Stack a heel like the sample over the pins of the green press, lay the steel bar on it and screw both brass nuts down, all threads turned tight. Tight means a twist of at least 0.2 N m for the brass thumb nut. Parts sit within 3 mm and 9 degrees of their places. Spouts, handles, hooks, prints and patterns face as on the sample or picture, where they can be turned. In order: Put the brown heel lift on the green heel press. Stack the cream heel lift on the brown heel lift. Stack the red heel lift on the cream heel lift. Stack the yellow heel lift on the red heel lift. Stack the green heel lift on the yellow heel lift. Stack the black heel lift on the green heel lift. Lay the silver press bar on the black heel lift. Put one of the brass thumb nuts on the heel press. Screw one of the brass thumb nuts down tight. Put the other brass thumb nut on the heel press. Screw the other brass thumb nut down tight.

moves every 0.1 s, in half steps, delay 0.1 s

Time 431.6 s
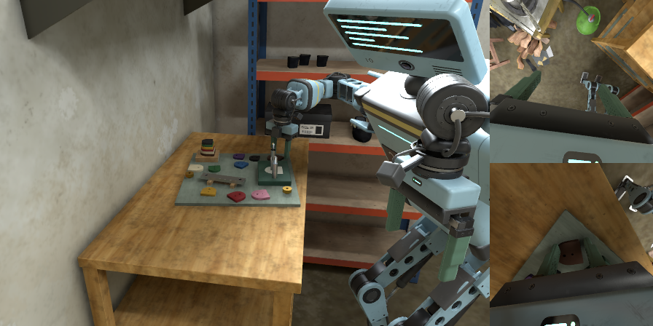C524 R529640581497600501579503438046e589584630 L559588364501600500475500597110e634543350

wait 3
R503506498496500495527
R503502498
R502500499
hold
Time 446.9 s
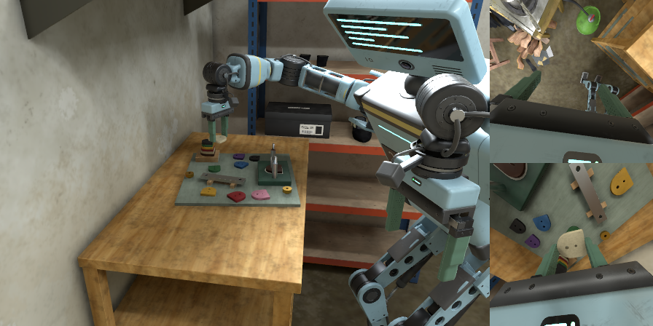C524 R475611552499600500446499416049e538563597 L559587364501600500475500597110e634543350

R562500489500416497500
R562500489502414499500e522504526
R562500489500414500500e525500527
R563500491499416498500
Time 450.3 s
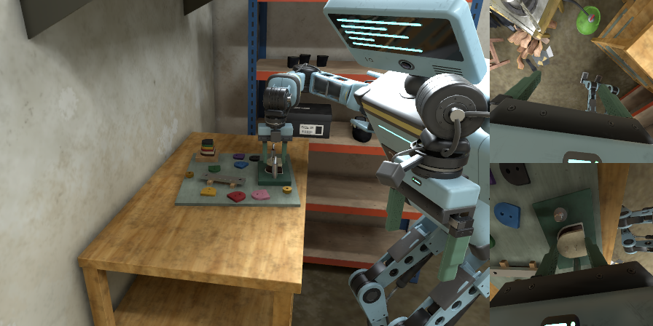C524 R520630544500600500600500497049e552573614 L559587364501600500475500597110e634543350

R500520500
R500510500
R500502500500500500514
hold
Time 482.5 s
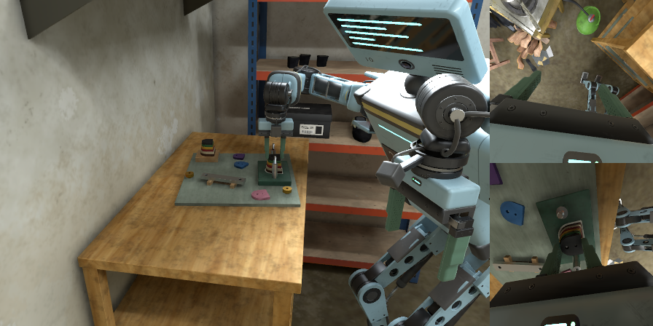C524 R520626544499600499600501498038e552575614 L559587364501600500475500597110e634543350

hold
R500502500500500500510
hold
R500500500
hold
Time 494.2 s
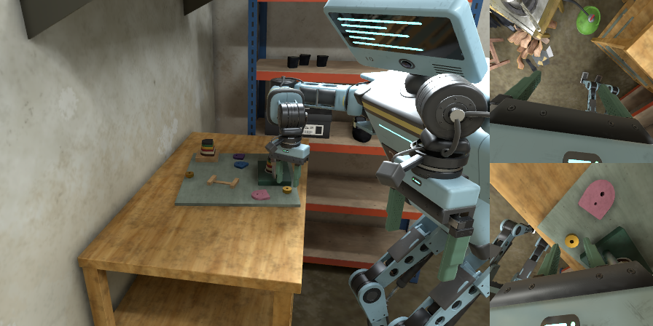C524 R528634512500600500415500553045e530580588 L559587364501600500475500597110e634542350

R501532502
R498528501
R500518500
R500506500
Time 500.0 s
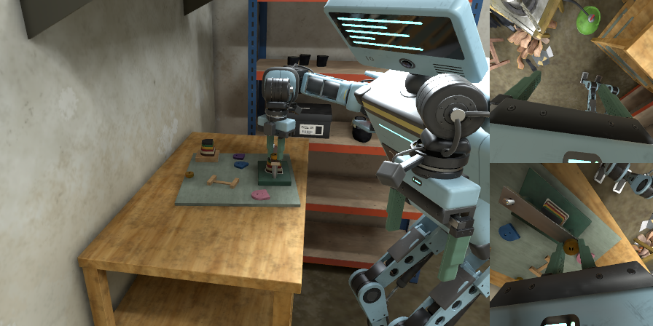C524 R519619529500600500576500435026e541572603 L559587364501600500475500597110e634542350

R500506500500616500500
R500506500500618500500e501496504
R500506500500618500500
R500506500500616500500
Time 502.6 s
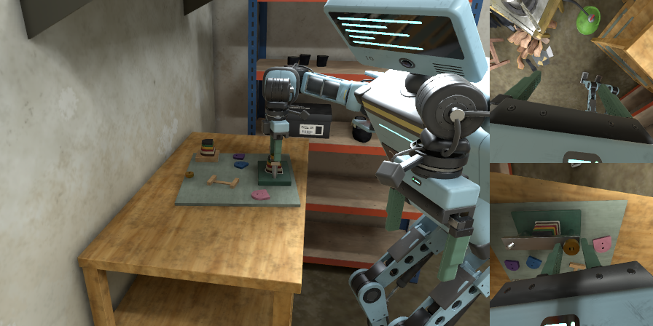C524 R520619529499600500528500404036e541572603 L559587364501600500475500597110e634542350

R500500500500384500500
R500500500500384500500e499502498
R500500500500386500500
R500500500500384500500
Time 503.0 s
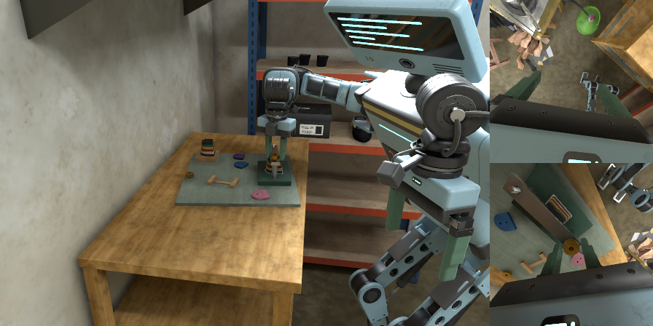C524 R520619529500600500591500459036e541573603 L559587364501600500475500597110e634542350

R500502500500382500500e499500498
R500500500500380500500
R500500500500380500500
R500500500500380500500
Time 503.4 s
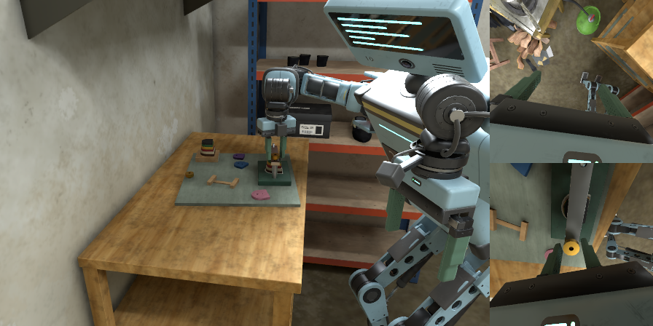C524 R520619529500600500590500543036e541573603 L559588364501600500475500597110e634542350

R500500500500378500500e499502498
R500500500500378500500
R500500500500380500500
R500500500500380500500e499504498
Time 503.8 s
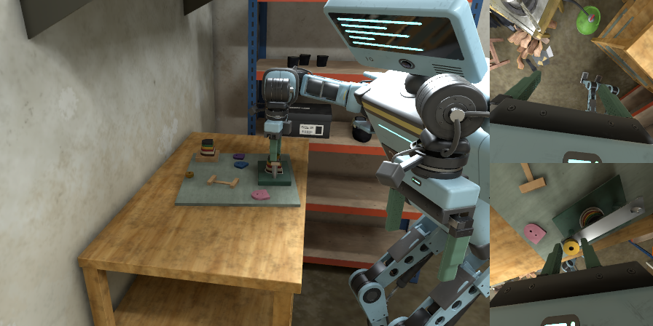C524 R520619529500600500523500597036e540574603 L559588364501600500475500597110e634542351

R500500500500378500500
R500500500500380500500
R500500500501382502500e500498500
R500500500501398502500
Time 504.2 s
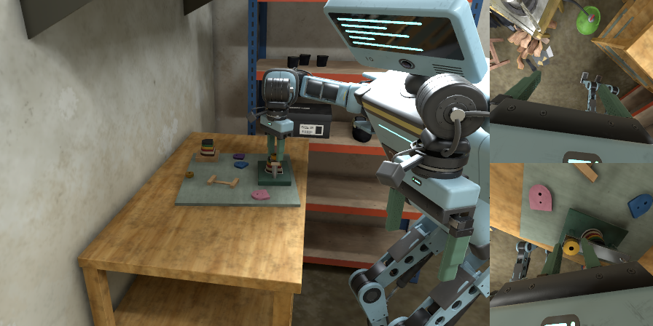C524 R520619529500600500448500585036e540576603 L559587364501600500475500597110e634542351

R500500500500442500500
R500502500500480500484
hold
hold
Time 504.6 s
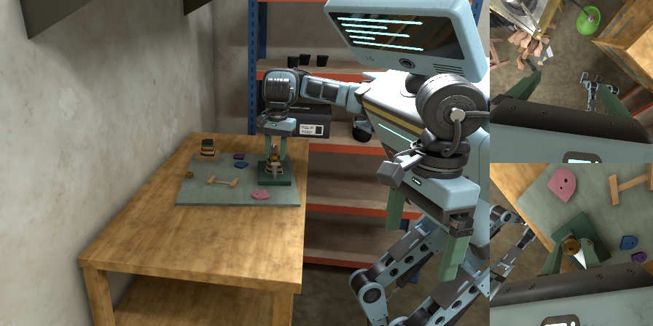C524 R519619529499600500409499542033e540575603 L559587364501600500475500597110e634542350

hold
hold
hold
R501502502500548500500
R501502502500596500500
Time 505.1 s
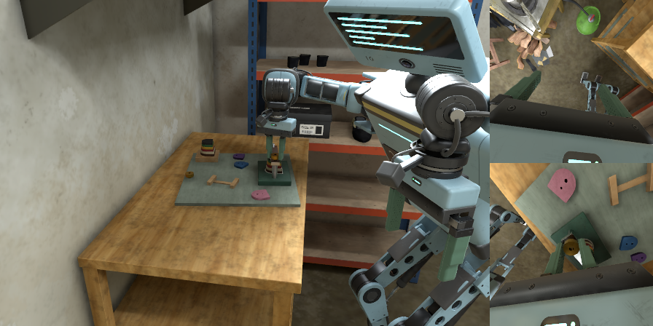C524 R519620529499600500411499545028e540575603 L559587364501600500475500597110e634542350

R501504502500614500500e501496502
R500506500499614498500
R500506500499616498500
R500506500500616500500e500494500
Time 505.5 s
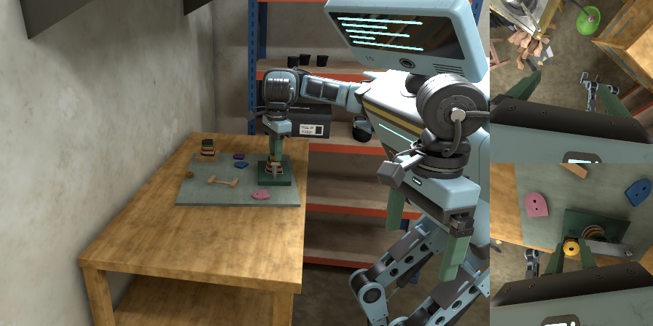C524 R519620529499600500474500596028e540575603 L559587364501600500475500597110e634542350

R501506502499616498500
R501506502499616498500
R500506500500616500500
R500506500500616500500e500498500
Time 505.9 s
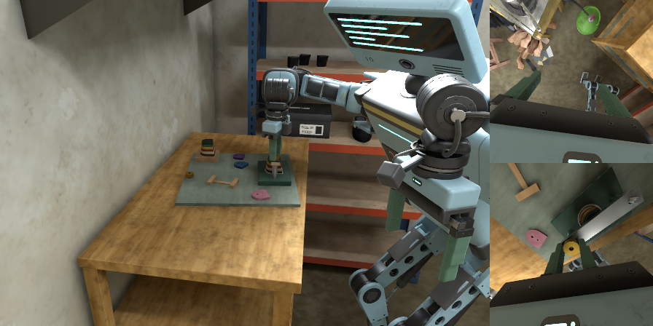C524 R519620529500600500556500583028e540574603 L559587364501600500475500597110e634542351

R500506500498616501500
R500506500498616501500
R500506500500614500500e502496503 Le500500500
R500506500498614501500
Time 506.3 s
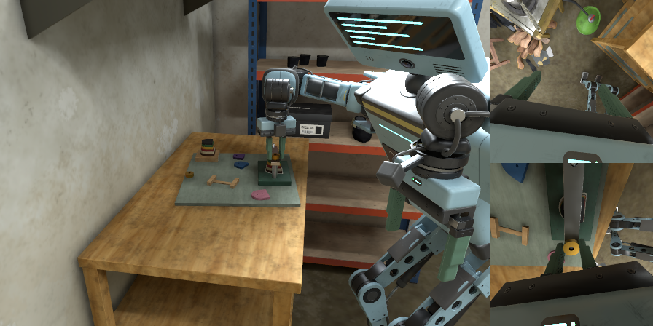C524 R520620529500600500599500512028e540574603 L559588364501600500475500597110e634542350

R500506500498616501500
R500506500500616500500e501496502
R500506500500616500500
R500506500500616500500
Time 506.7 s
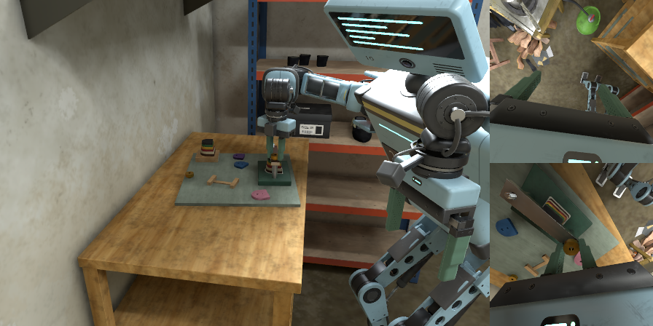C524 R520620529500600500575500433028e541573603 L559587364501600500475500597110e634542351

R500506500500616500500e501496502
R500506500500616500500 Le499506498
R500506500500616500500
R500506500500616500500e500498503
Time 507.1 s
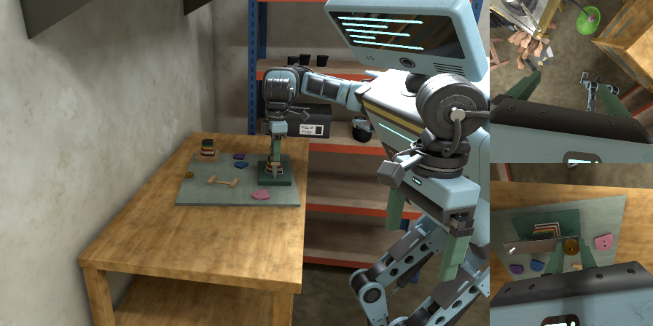C524 R520620529500600499498499400028e541572603 L559588364501600500475501597110e634542350

R500506500500614500500
R500506500500614500500
R500504500500616500500e501494502 Le500502500
R498502501500616500500
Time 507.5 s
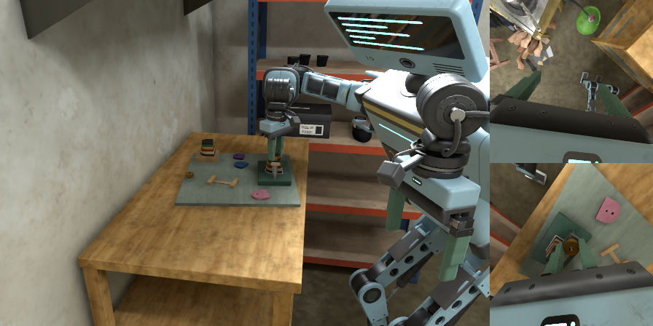C524 R520620529499600500424499435028e541571603 L559587364501600500475500597110e634542350

R500502500500614500500
R500500500500582500500
R500500500500536500510
R500500500500508500509
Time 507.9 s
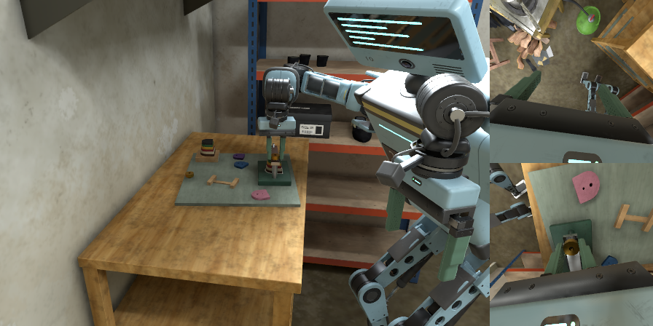C524 R520620529499600500400499498028e541571603 L559587364501600500475500597110e634543350

hold
hold
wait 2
R500500500500452500500e502496503
R500498500500406500500
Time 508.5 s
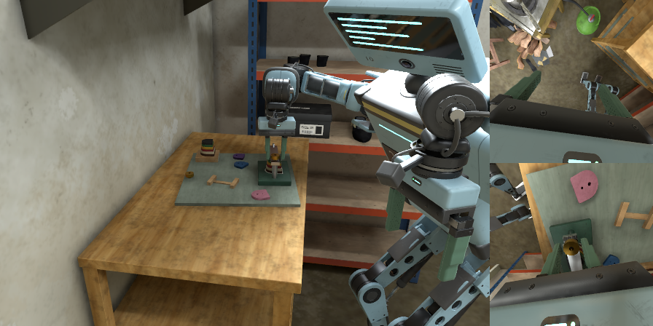C524 R520620529499600500400499495037e541571603 L559587364501600500475500597110e634542350

R500498500500386500500
R500500500500384500500e500504500
R500500500500384500500
R500500500500384500500
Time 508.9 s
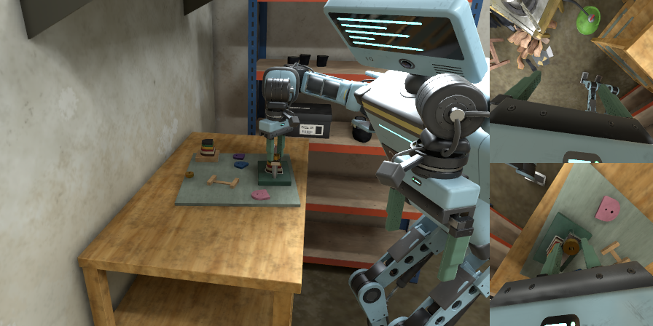C524 R519620529499600499437499423037e541571603 L559587364501600500475500597110e634543350

R500502500500384500500e498504501
R500502500500386500500
R500500500500386500500
R500500500500384500500e500500503
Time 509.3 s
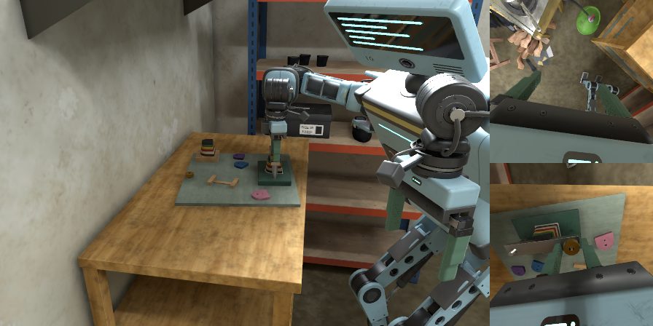C524 R520620529500600500516500401037e541572603 L559587364501600500475501597110e634542350

R500500500498384501500
R500500500498384501500
R500500500500384500500
R500500500500384500500e499500498
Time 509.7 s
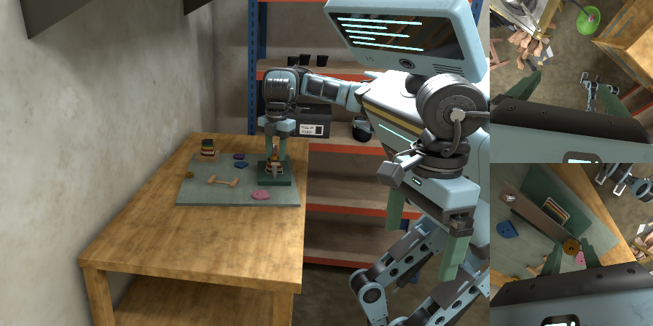C524 R520620529500600499579500439037e541573603 L559587364501600500475500597110e634543350

R500500500500384500500
R500500500500384500500
R500500500500386500500
R500500500500386500500e499498498
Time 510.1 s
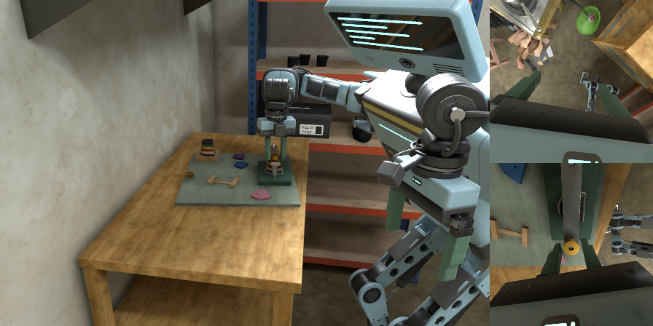C524 R520620529500600500598500520037e541574603 L559587364501600500475500597110e634542350

R500500500500384500500
R500500500500384500500
R500500500500384500500
R500500500500384500500e499502498
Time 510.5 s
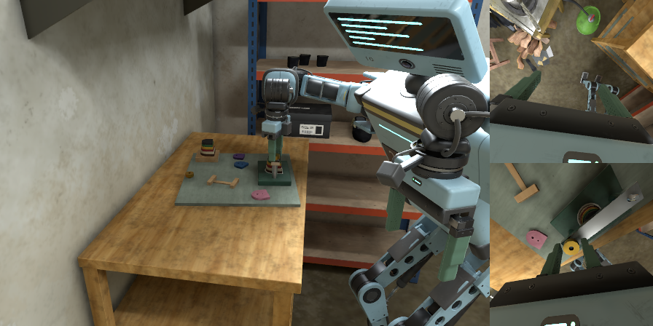C524 R520620529500600500540500592037e540575603 L559587364501600500475500597110e634543350

R500500500500384500500
R500500500500386500500
R500500500500386500500e500498500
R500500500500384500500
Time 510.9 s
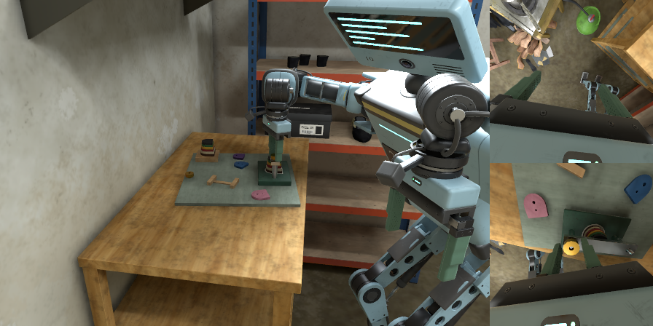C524 R520620529500600500467500594037e540576603 L559587364501600500475500597110e634542350

R501500502500386500500
R501502502500418500500
R498500501500464500483
hold
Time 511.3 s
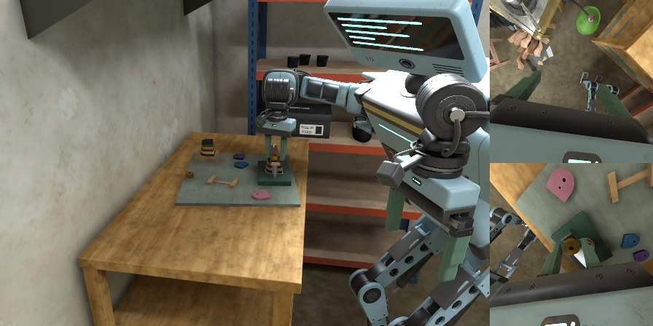C524 R520620530500600500410500543036e540576603 L559587364501600500475501597110e634542350

hold
hold
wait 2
R500502500500548500500
R500504500500594500500e501496502
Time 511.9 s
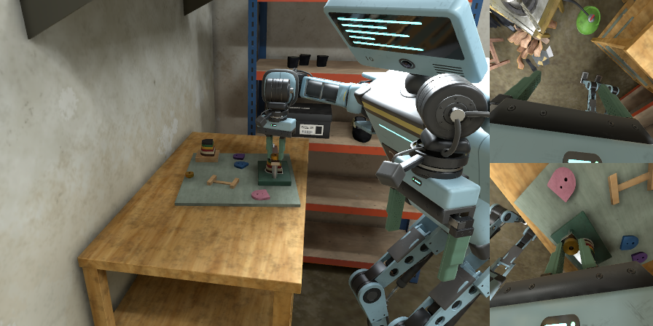C524 R520620530500600500409500543027e540576603 L559587364501600500475500597110e634542350

R500504500500614500500
R500506500500616500500
R500506500500616500500e501498502
R498506501500616500500
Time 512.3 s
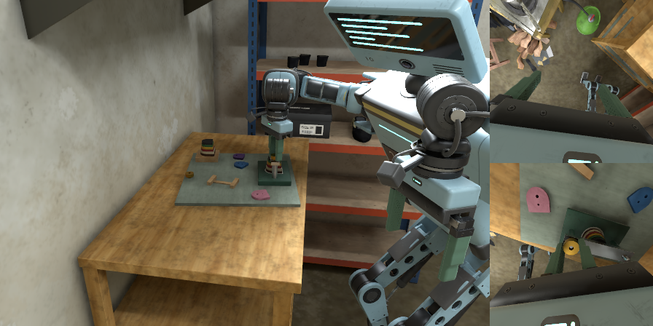C524 R520620529500600500464500593027e540576603 L559587364501600500475500597110e634543350

R498506501500616500500
R498506501500616500500e502494503
R498506501500616500500
R498506501500616500500
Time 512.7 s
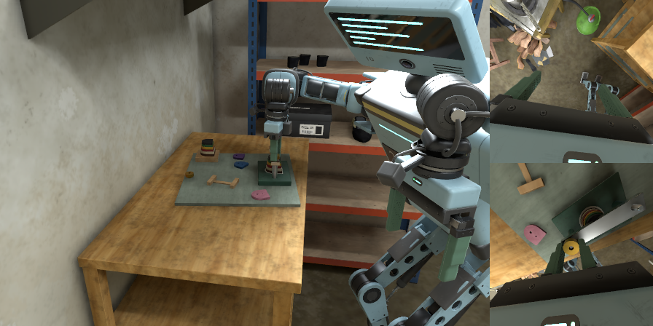C524 R520620529500600500546500589027e540575603 L559587364501600500475500597110e634543350

R498506501500616500500
R498506501500616500500e501496502
R500506503500616500500
R500506503500616500500
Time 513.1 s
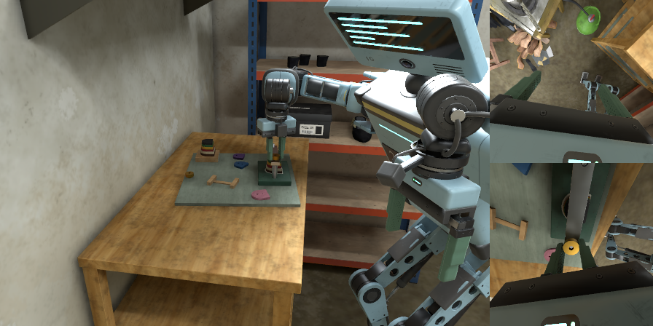C524 R520620529500600500597500523027e540574603 L559588364501600500475500597110e634543350

R500506503500616500500e502496503
R501506502500616500500
R501506502500616500500
R501506502500616500500e501496502
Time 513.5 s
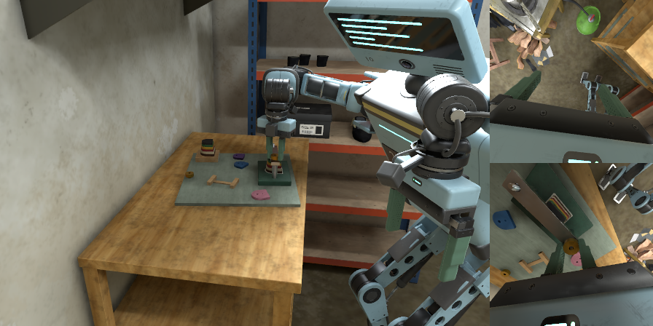C524 R519620529499600499581500442027e541573603 L559588364501600500475500597110e634543350

R501506502500616500500
R501506502499616498500
R501506502499616498500e501498502
R501506502499616498500
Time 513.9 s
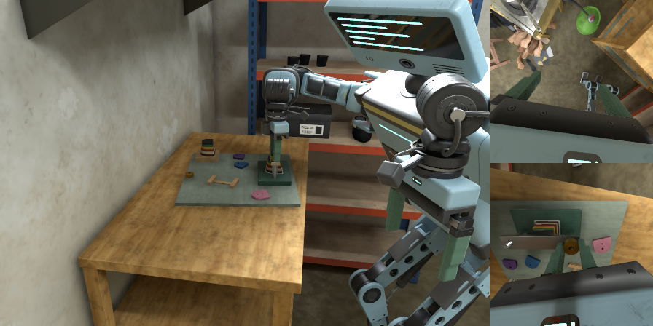C524 R519620529499600500510500400027e541573603 L559587364501600500475500597110e634543350

R503506500500616500500
R503506500500616500500e500498503
R502504499500616500500
R502504499498616501500e503494500
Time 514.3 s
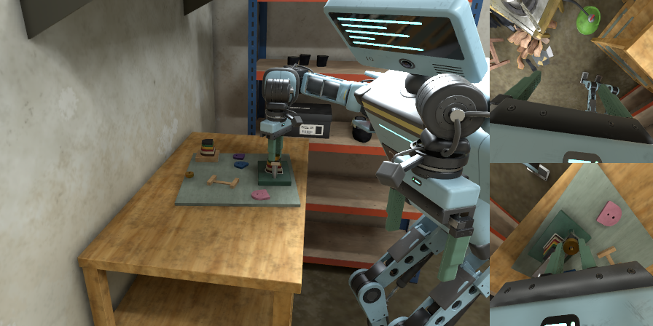C524 R519620530499600500431499428027e541572603 L559587364501600500475500597110e634542350

R500502500498614501500
R500500500500582500500
R500500500500536500510
hold
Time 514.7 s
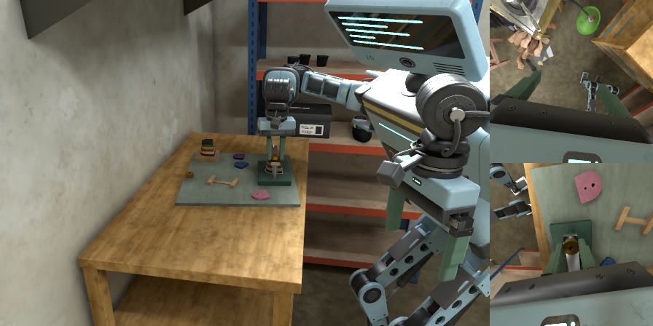C524 R519620530499600500400499495027e541571603 L559588364501600500475500597110e634542350

hold
hold
R500500500500452500500
R500500500500406500500e501498502 Le501500502
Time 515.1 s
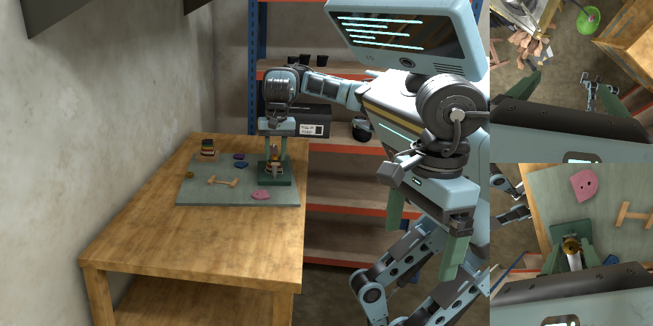C524 R519620530499600500400499499037e541571603 L559587364501600500475500597110e634542350

R500500500500386500500
R500498500500384500500
R500500500500384500500
R500502500500384500500e498502501
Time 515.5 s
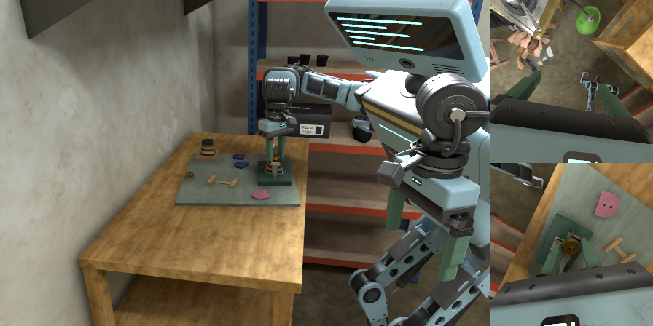C524 R519620530499600500429499430037e541572603 L559587364501600500475500597110e634542350

R500500500500384500500
R500498500500384500500
R500500500500386500500e499502498
R500502500500386500500
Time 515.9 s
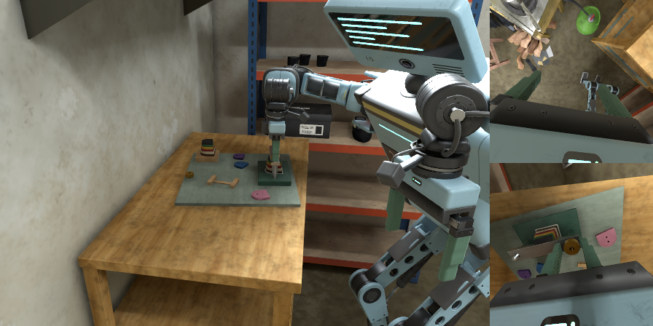C524 R519620530499600500506500400037e541573603 L559587364501600500475500597110e634542350

R500500500500384500500
R502500499500384500500e499500498
R500500500500384500500
R500500500500384500500
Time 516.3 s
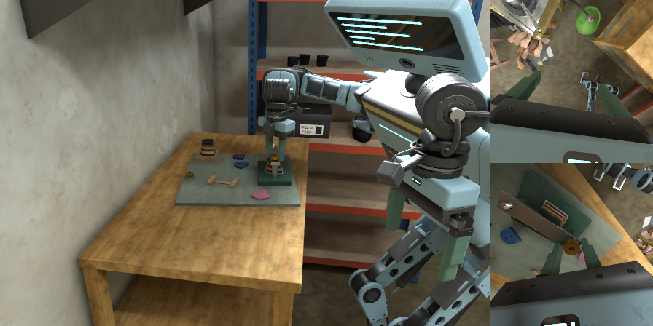C524 R520620529500600500579500439037e541573603 L559587364501600500475501597110e634542350

R500500500500384500500
R500500500500384500500e499502498
R500500500500386500500
R500500500500386500500
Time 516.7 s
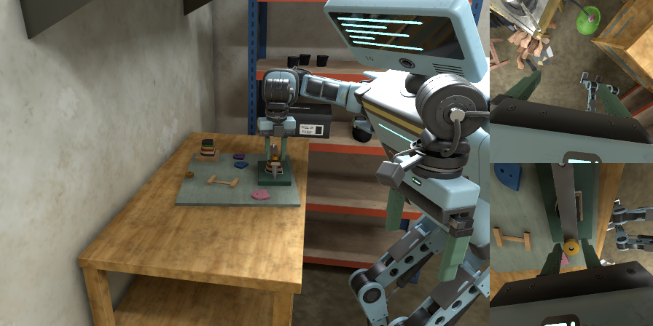C524 R520620530500600500600500510037e541574603 L559588364501600500475500597110e634542350

R500500500500384500500e500502500
R500500500500384500500
R500500500500384500500
R500502500502384499500e498500497
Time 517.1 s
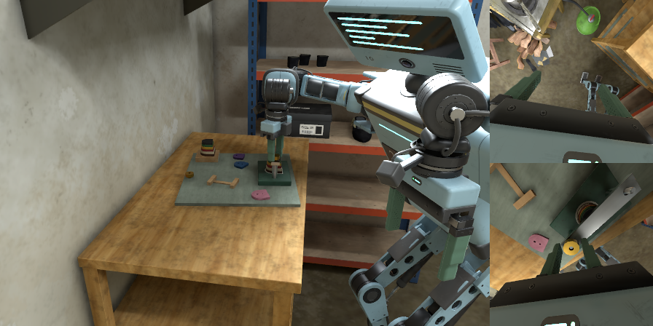C524 R519620530499600500549501587037e541575603 L559587364501600500475501597110e634542350

R500500500500384500500
R500500500500386500500
R500500500500386500500
R500500500500384500500e499502498
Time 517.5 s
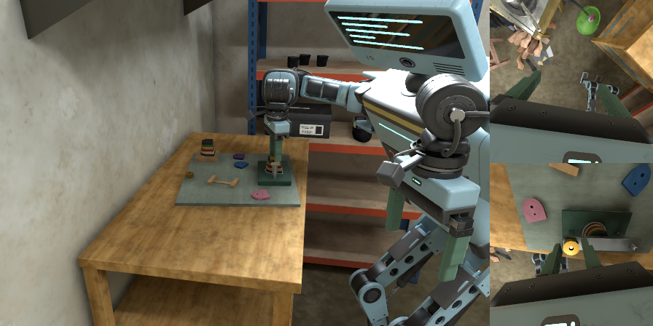C524 R520620530500600500467500594037e540576603 L559588364501600500475500597110e634542350

R500500500500386500500
R500500500501418502500
R500500500500464500482
R500500500500492500500
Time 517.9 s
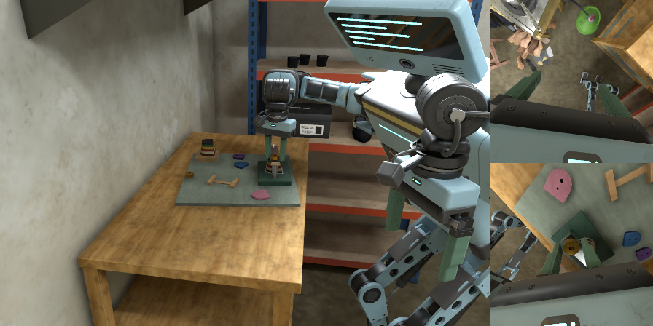C524 R520620529499600500411499546037e540577603 L559587364501600500475500597110e634542350

hold
hold
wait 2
R500502500500548500500
R500502500500596500500e501494502
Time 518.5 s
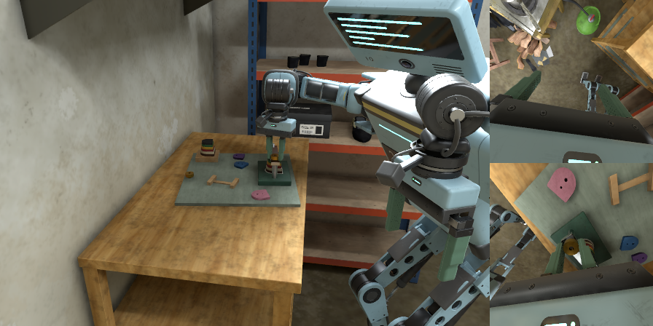C524 R520620529499600500409500542027e540577603 L559587364501600500475500597110e634542350

R500504500500614500500
R500506500500614500500
R500506500500614500500e500500500
R500506500500616500500
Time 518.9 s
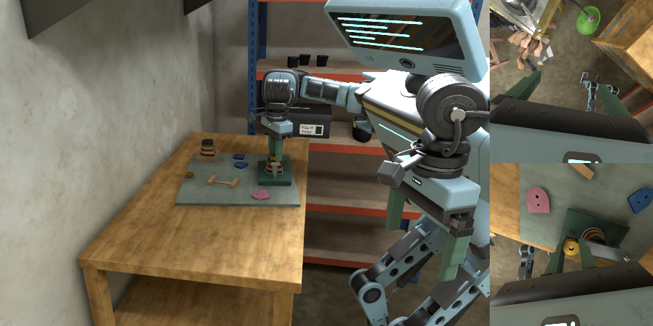C524 R520620529499600500464500593027e540576603 L559587364501600500475500597110e634542350

R500506500500616500500e501496502
R500506500500616500500
R500506500500616500500
R500506500500616500500e501496502
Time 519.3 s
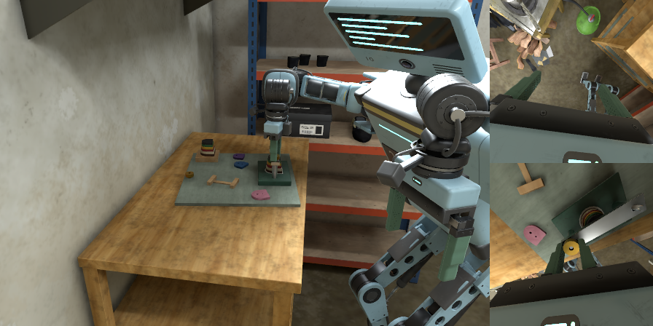C524 R520620529500600500547500589027e540575603 L559587364501600500475500597110e634542350

R500506500500616500500
R500506500500616500500
R500506500500614500500
R500506500500614500500e501498502
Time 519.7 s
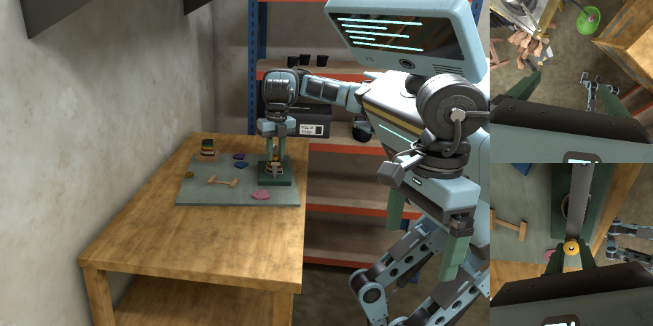C524 R520620529500600500597500523027e540574603 L559587364501600500475500597110e634542350

R500506500500616500500
R500506500500616500500e501496502
R500506500500616500500
R501506502500616500500
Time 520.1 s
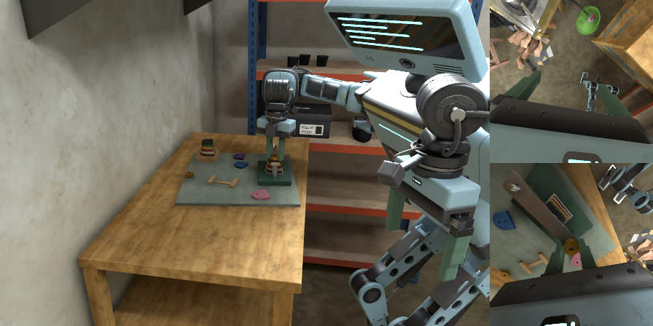C524 R519620529500600500587500451027e541574603 L559587364501600500475500597110e634542350

R501506502500616500500e502494503
R500506500500614500500
R500506500500614500500
R500506500500616500500
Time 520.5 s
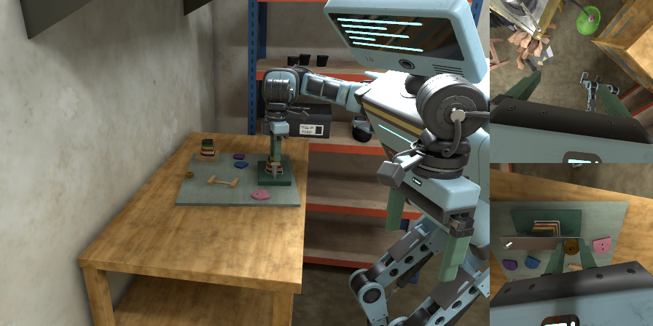C524 R519620529499600500510500400027e541573603 L559588364501600500475500597110e634542350

R500506500500616500500e500496500
R500506500500616500500
R500504500500616500500
R500502500500616500500e500496503
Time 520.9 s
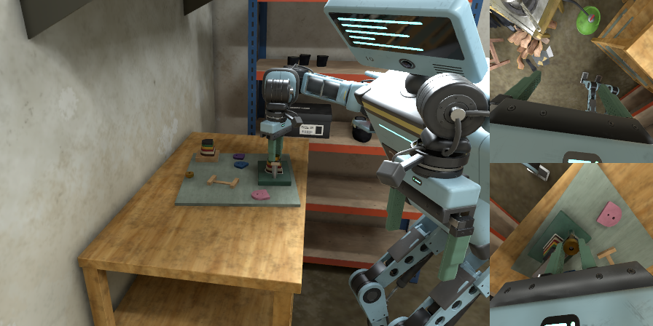C524 R519620529499600500439499420027e541572603 L559587364501600500475500597110e634542350

R500502500500614500500
R500500500500582500500
R500500500500536500510
hold
